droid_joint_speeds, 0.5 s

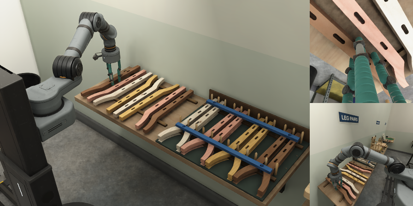R joints -9 -18 63 73 -13 52 13, 625 231 43, -1 0 -100, -1 -100 0, 44. Torso joints 784. Base. Camera -538 -1227 1159, 59 57 -57, 67 -74 -5

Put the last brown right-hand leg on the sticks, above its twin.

[0.19, 0.01, -0.47, 0.30, -0.06, 0.19, -0.26, 0.75, 0.000, 0.000, 0.000, 0.000]
